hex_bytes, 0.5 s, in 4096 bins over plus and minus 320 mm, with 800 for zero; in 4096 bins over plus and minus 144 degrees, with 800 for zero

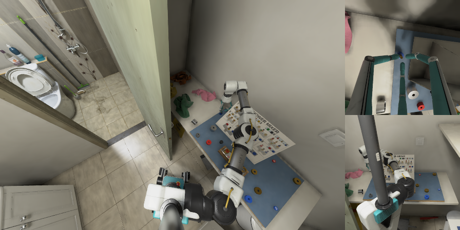R 464 896 577, 18 98 -7, 17 -10 -98, 21, tips 0 -17 199, 15 9 199, -15 8 199. Base. Camera 1831, 0 86 51, 100 1 0

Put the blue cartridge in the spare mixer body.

7ED7F788D800800800E0E800800800800800800800800800800800800
